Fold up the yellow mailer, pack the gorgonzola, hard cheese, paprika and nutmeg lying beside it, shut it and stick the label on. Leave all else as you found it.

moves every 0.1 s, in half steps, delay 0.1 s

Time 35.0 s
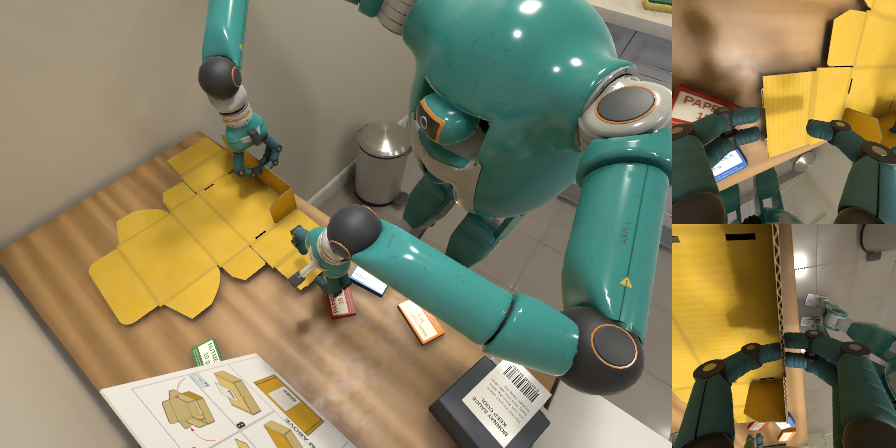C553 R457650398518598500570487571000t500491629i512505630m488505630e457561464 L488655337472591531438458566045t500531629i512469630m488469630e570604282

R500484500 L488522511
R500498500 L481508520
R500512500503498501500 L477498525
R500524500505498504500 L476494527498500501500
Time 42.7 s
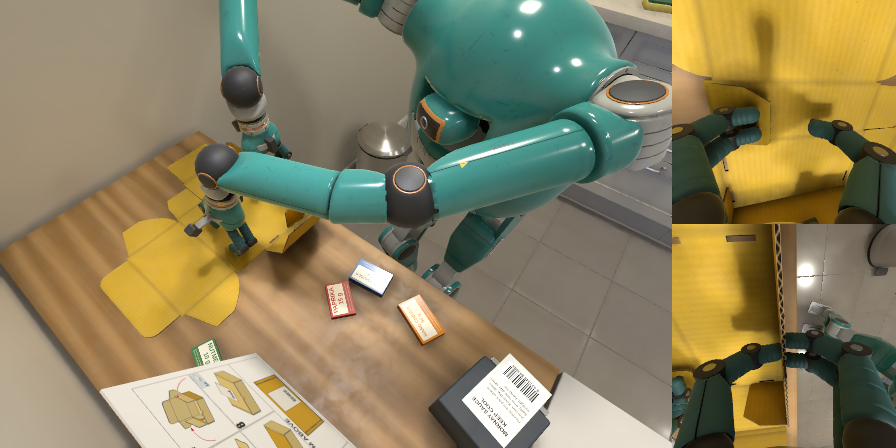C553 R462655397507600498565497576000t500491628i512506629m488506629e457561462 L442660357481598510425479563046t500533630i512469630m488470630e524598334

R513506523461504532500t500498500i500502500m500502500 L510420497505478501500
R510496513467504526500t500497500i500504500m500503500 L510424506509462504500t500494500i500505500m500504500
R504480507478502517500t500496500i500505500m500504500 L519440517512452505500e513488463
R491454517495500503500t500488501i500513501m500514500e526478541 L530470536513446506500t500499500i500501500m500501500
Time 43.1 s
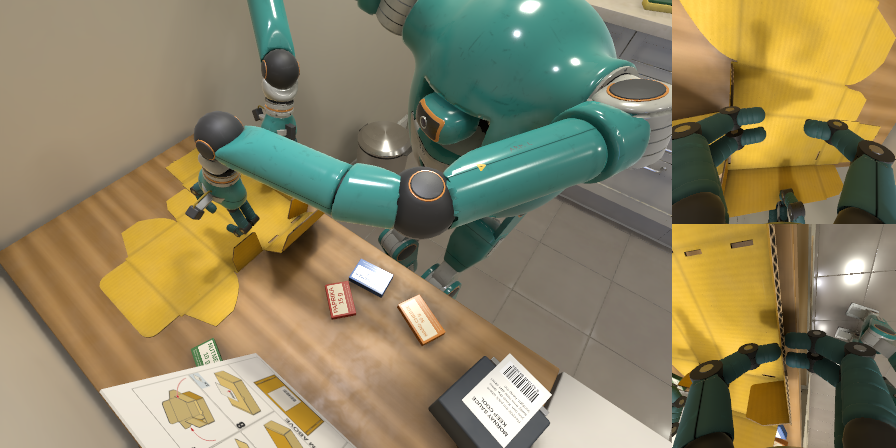C553 R464654401486595473564530571004t500488628i512509629m488509630e461561479 L444644358476597510414474544035t500527629i512475630m488475630e526592324

R479438533508498491500t500481501i500519501m500519500 L537496553513444506500t500496498i500504499m500505499
R466456557513498486500t500483502m500519501 L538506561515446505500t500501500i500501500m500501500
R454486577514498485500t500489501i500513500 L538510561515446505500t500496499i500505499m500504499
R448500585515498487500m500507500 L538510561515444505500t500500501i500499501m500499501
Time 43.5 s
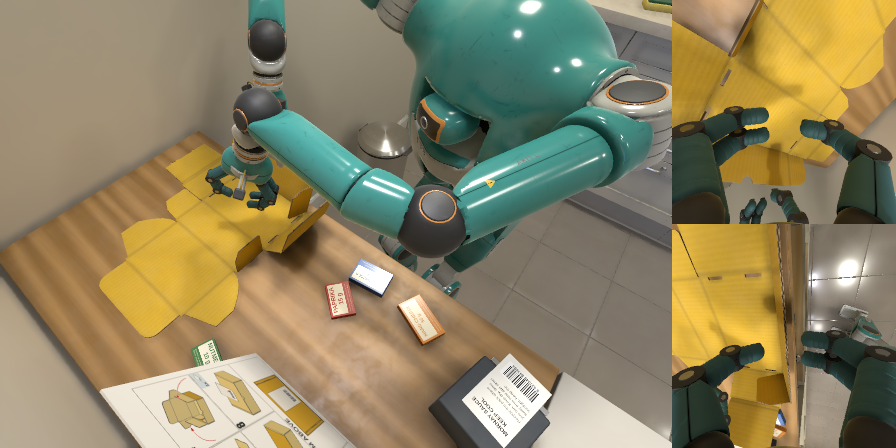C553 R458645411491597478564522573040t500470630i512526630m488527630e468558490 L452643369467594508406467504030t500525629i512477630m488478630e529594319

R449502587515498487500m500503500 L538510561515444505500
R449502587517498486500 L538512561514444504500
R453502578515498487500 L539510563514444504500
R470502547509500492500 L538510561513444506500
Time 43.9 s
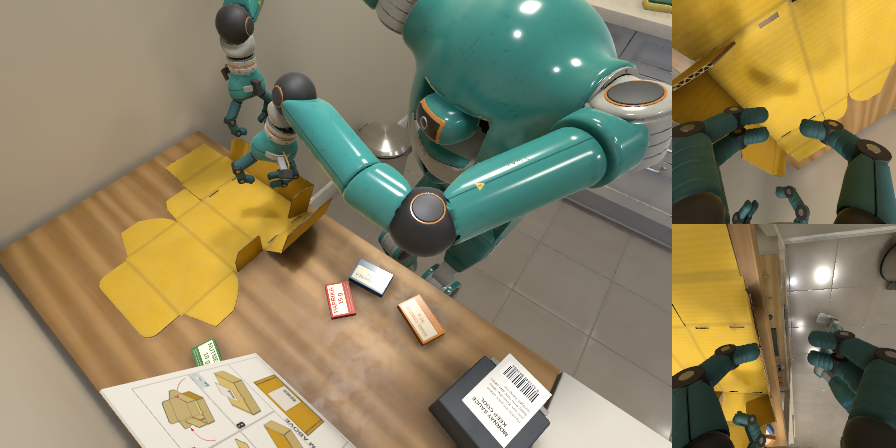C553 R446645432504599490565505576048t500467630i512531630m488532631e475560501 L461645384460592501417465457030t500524629i512477631m488477631e527600324

R491502517503500498500 L538510561513444506500
L538510561515446505500
L536508558515450505500
L521506536508468502500
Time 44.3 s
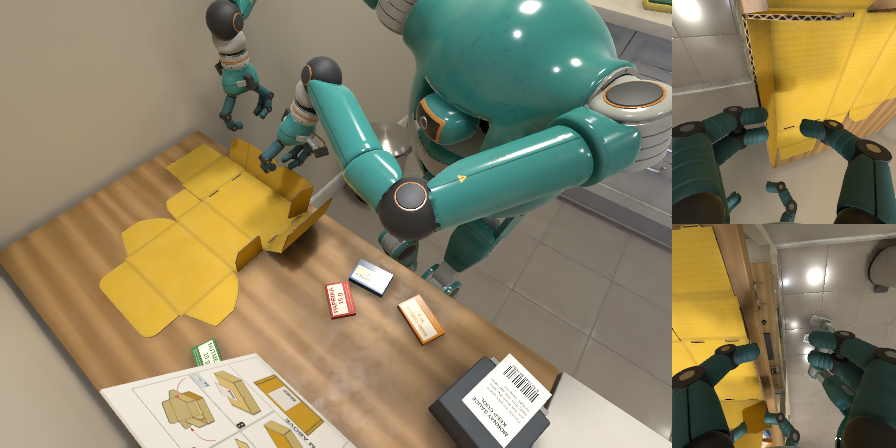C553 R445645434505600492565503576048t500467630i512532630m488532631e475561501 L468647396457590494440467427030t500524629i512477631m488477631e526604332

L507502512503488501500
L500500500500498500500
hold
L497506499t500496500i500504500m500504500
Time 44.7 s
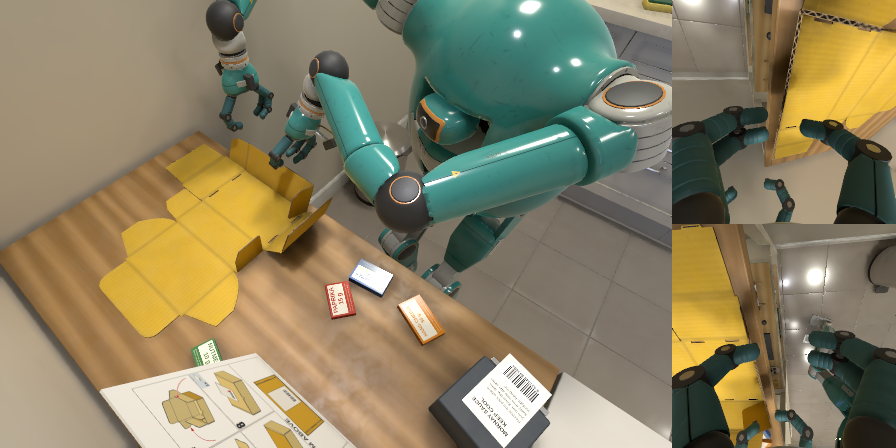C553 R445645434504600492565503576048t500467630i512532630m488532631e475560501 L470647399457590492448468421030t500524629i512477631m488477631e525606337

L489524497497500502500t500495500i500505500m500505500
L478544494491500505500i500505500m500505500
L476544495t500497500i500505500m500504500
L482534497t500498500i500505500m500505500
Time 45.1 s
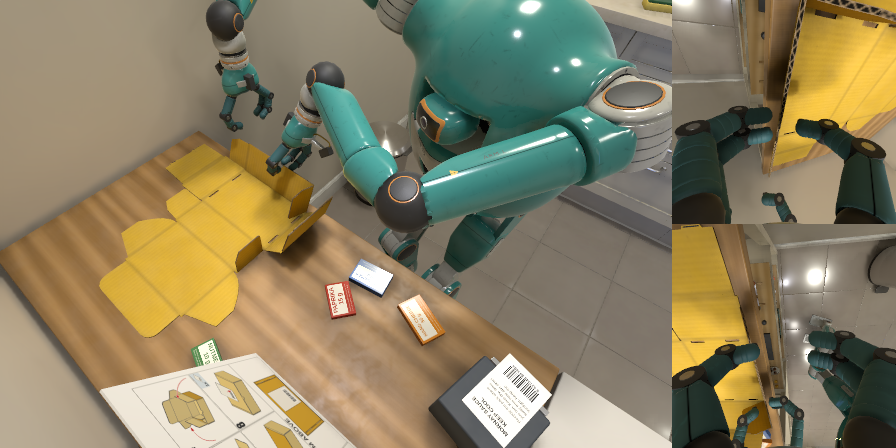C553 R445645434504600492565504576048t500467630i512532630m488532631e475560501 L467653398455589488448464422021t500520629i512481631m488482631e525608338

L492518498t500498500i500505500m500505500
Lt500497500i500505500m500505500
Lt500496500i500505500m500505500
Lt500496500i500505500m500505500
